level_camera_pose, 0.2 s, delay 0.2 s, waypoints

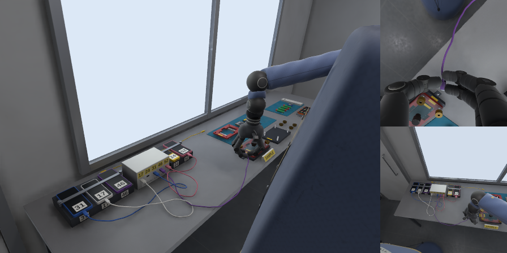R 288 614 970, 0 100 7, -100 -1 2, 2, tips 0 -15 159, 15 6 160, -15 13 160. Base. Camera 707, 2 44 90, 100 -4 0
R572654492500600507400499502002t500500500i500500500m500500500 B500500500

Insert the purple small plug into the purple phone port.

R545646474503599513402505481000t500504498i500497499m500496499
